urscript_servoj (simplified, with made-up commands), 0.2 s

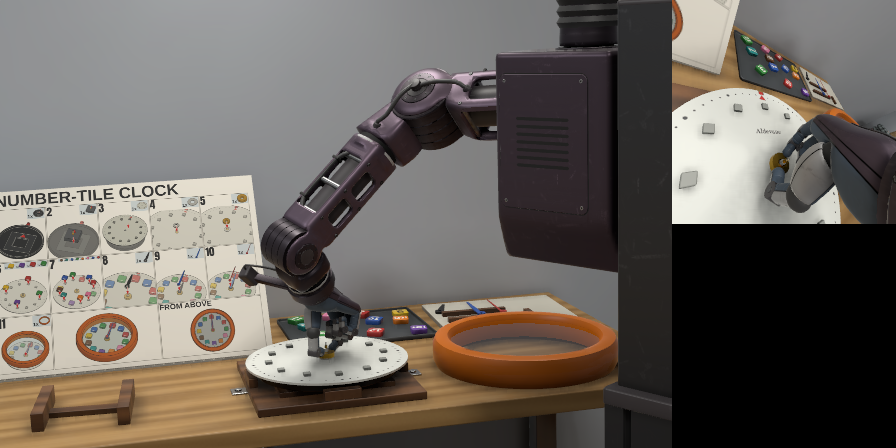R joints 92 -8 -135 73 89 -81 155, 499 -4 821, 0 0 -100, 29 -96 0, 10, tips 16 23 90, 14 54 92, 5 37 53, -8 34 48, -18 34 43. Torso joints 665. Base. Camera -662 994 1276, 74 -65 -17, -67 -74 -4
servoj([1.6109, -0.1434, -2.3590, 1.2763, 1.5575, -1.4078, 2.7028])
rq_move(224)
set_thumb([0.016, 0.023, 0.090])
set_index([0.014, 0.054, 0.092])
set_middle([0.005, 0.037, 0.053])
set_ring([-0.008, 0.034, 0.048])
set_little([-0.018, 0.034, 0.043])
set_torso([0.665])
set_base([0.000, 0.000, 0.0000])

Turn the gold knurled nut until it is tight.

servoj([1.6623, -0.0534, -2.3606, 1.5279, 1.2564, -1.2867, 2.5548])
rq_move(202)
set_thumb([0.015, 0.019, 0.091])
set_index([0.013, 0.059, 0.092])
set_torso([0.660])
set_base([0.000, 0.000, -0.0001])
